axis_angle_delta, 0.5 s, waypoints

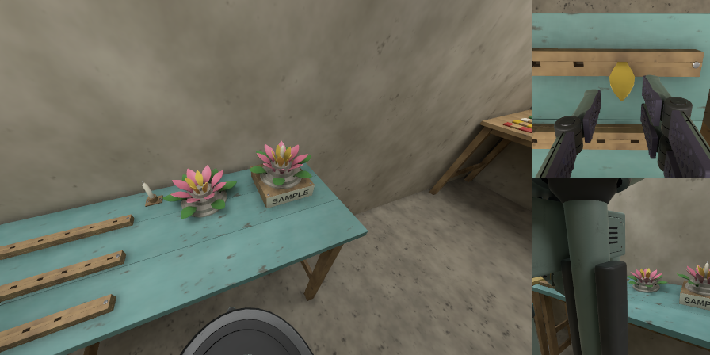R 433 634 933, 0 -1 -100, -11 99 -1, 36. Base. Camera 238 -20 1349, 74 -18 -65, -24 -97 0

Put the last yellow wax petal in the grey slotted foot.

position: 0.1 0.1 -4.0; rotation: 0.98 -0.21 0.02 0.4
base: 0.0 0.0 0.0
